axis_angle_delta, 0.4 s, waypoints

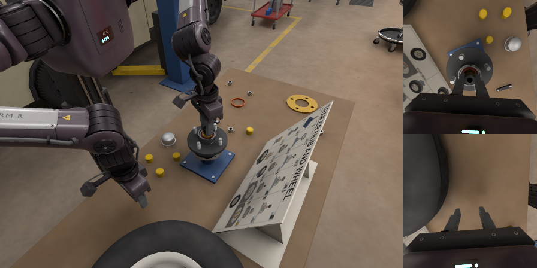R 343 -345 97, 0 1 -100, -91 41 0, 44. L 466 -90 166, 0 0 -100, -74 68 0, 23. Base. Camera 634 -582 664, -25 66 -71, 95 32 -4

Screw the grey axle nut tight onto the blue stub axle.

right position: 0.0 0.0 0.0
left position: 0.0 0.0 -0.2; rotation: 0.01 -0.01 -1.00 28.5; gripper: 3.4
base: 0.0 0.0 0.0
